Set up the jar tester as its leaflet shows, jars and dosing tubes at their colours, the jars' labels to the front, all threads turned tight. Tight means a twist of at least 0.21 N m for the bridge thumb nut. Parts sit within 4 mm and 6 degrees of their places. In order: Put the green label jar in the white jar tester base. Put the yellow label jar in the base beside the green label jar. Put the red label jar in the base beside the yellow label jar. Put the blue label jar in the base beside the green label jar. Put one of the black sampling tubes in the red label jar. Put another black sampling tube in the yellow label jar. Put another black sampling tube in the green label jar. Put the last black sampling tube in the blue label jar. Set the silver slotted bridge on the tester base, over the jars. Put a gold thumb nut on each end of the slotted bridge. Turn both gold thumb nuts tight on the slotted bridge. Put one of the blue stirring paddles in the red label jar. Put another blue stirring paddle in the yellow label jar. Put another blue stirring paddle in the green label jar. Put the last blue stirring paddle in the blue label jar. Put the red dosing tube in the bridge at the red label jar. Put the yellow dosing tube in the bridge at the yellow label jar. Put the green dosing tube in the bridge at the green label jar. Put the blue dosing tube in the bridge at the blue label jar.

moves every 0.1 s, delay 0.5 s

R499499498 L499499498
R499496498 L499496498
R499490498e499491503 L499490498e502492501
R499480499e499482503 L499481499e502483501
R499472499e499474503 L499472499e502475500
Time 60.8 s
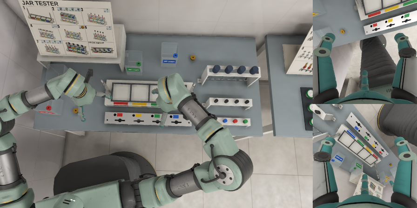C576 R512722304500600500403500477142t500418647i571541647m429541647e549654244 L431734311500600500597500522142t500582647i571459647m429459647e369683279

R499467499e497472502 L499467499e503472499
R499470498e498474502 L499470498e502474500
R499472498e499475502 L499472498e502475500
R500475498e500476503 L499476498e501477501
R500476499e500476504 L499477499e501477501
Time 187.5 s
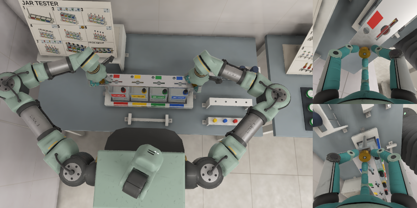C576 R548760341500600500437500422035t500474647i522512647m478513647e607698304 L434760345500600500599500487035t500526647i522488646m478488646e374690310

R500499499501432500500 L500499499500434500500
R500499499500432500500 L500499499500434500500
R500499499500432500500 L500499499500434500500
R500499499500432500500 L500499498500433500500
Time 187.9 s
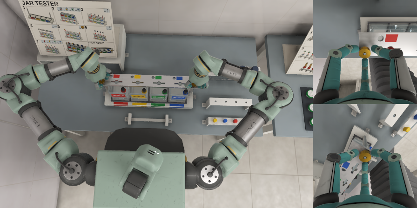C576 R548760341500600500518500402036t500474647i522513646m478513647e607692304 L434760345500600500576500565035t500526647i522488646m478487646e373694310

R500499498500432500500 L500499498500434500500
R500498498500431500500 L501499499500434500500
R500498499500431500500 L501499499500434500500
R500498499500432500500 L501499499500434500500
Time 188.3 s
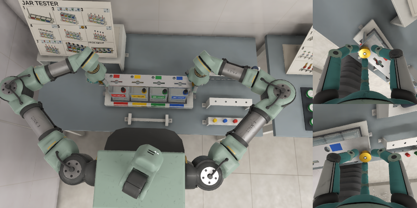C576 R548760342500600500586500450036t500474647i522513646m478513647e606688304 L434760345500600500503500600035t500526647i522488646m478487646e373699310

R500499499500432500500 L500499499500434500500
R500499499500432500500 L500499499500434500500
R500499499500432500500 L500499499500433500500
R500498499500432500500 L500498499500433500500
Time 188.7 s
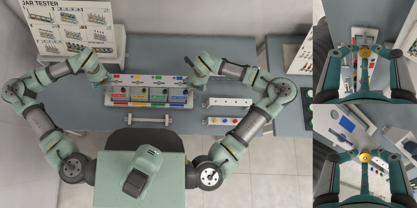C576 R548760341500600500594500533036t500474647i522513646m478513647e606684304 L434760345500600500428500569035t500526647i522488646m478487646e373705310

R500498499500432500500 L500498499500434500500
R500499499500436500500 L500499499500438500500
R500499499500456500500 L500499498500457500500
R500499498500478500500 L500499498500479500500
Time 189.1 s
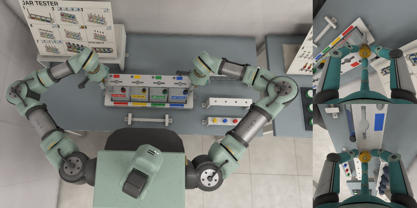C576 R548760341500600501537499593036t500474647i522513646m478513647e605681304 L434760345500600500400500493035t500526647i522488646m478487646e374710310

hold
hold
hold
R500499499500502500500t500505500i497498500m504498500 L500499499500501500500t500495499i497501500m503502500
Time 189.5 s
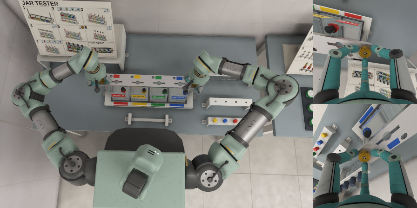C576 R548760342500600501466499594036t500474647i522513646m478513647e604678304 L434760345500600500429500430035t500526647i522488646m478487646e375715310

R500499499500503500500t500506500i496498500m505497500 L500499499500502500500t500494499m504502500
R500499499500505500500i496498500 L500499499500505500500t500494500i497502501m504502500
R500499499500507500500t500506499i496497500m505497499 L500499499500508500500t500496500i497502500m504502500
R500499499500512500500t500501499i496497500m501499499 L500499499500513500500t500501500i496502500m504502500
R500500499500520500500i496497500 L500499499500520500500i496502500m500500499
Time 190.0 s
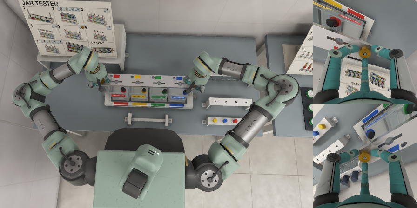C576 R548760341500600501456499590036t500474647i522513646m478513647e604678304 L434760345500600500436500423035t500526647i522488646m478487646e375716310

R499500499500537500500t500505498i496498498m506496497 L500500499500538500500t500498499i499500500m502501499
R500500499500552500500t500511496i490495494m513492494 L500500499500555500500t500491497i493504496m509504496
R500499499500562500500t500513495i486495493m515490493e501507501 L500499499500566500500t500487495i488508493m515507493
R500498499500565500500t500512495i486495493m515490492 L500498499500569500500t500487495i485511492m517509492
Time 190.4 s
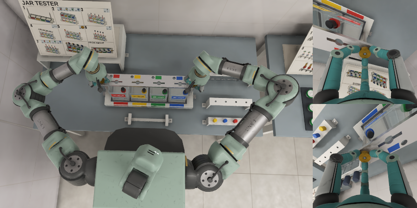C576 R548760341500600500463500593026t500479647i518510647m481511647e604678304 L434760345500600500431500428027t500521647i518490646m481489647e375715310

R500498499500566500500t500513494i483494492m516488491 L500498499500570500500t500486494i485512491m517509491
R500498499500567500500t500514494i482493491m518487490 L500498499500570500500t500485493i483513490m518510490
R500498499500566500500t500515493i481493490m518486489 L500498499500570500500
R500498498500566500500 L500498499500570500500
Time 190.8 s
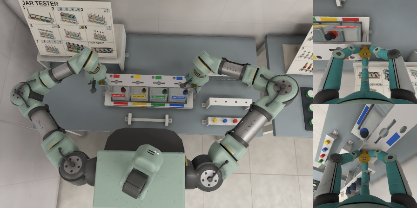C576 R548761341500600500501500600024t500480646i517508646m482511646e604680305 L434761345500600500408500461025t500521646i517488647m482490646e374713310

R500498498500566500500i480494490 L500498499500571500500
R500498498500566500500 L500498499500571499500
R500498498500566500500 L500498499500570499500
R500498498500566500500 L500498499501570500500
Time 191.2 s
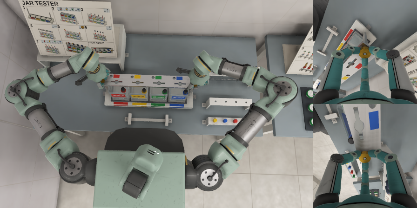C576 R548761342500600500581500559022t500481646i517508646m483511646e605684305 L434761345500600500417500555023t500519646i516489646m483491646e373705310

R499498498500566500500 L500497499501570500500
R499498497500566500500e499509502 L500497499500571500500
R499498497500566499500 L500498499500570500500
R499498497500566500500i479494489m518485489 L500498499500570500500
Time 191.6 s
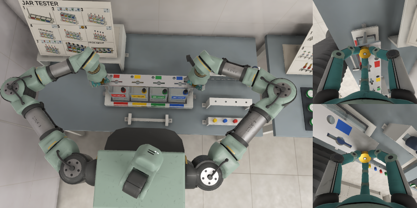C576 R548761342500600500598500480022t500482646i517508646m483511646e606688304 L434761345500600500490500600023t500519646i516489646m484490646e373699310

R498498498500566500500 L500497499500570500500
R498498498500566500500 L500497499500571500500
R498498498500566500500 L500497499500571500500
R498498498500566500500 L500497499500571499500
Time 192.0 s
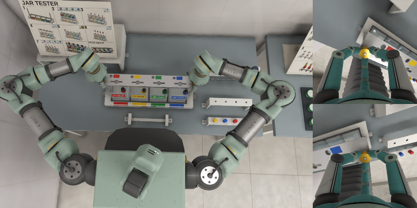C576 R548761342500600500551500414022t500482646i517508646m483511646e607692304 L434761345500600500571500570023t500519646i516488646m483490646e373694310

R498498498500566500500 L501498499500570499500
R498498499500566500500i479495489m518485489 L501498499500570500500
R498498499500566500500 L501497499500570500500i485514490m518511490
R498498499500566500500 L501497499500571500500
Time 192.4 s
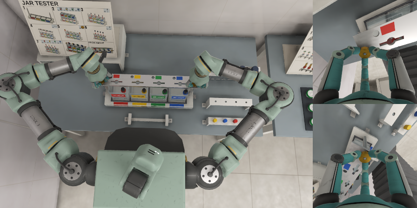C576 R549761342500600500471500404022t500481646i516509646m483511646e608696304 L434761345499600500599501490023t500519646i516488646m483490646e374690310

R498498500500566500500 L500497499500570500500
R498498500500566500500e496512503 L500497499500566500500
R498498500500566500500 L500497498500546500500
R499498500501562500500
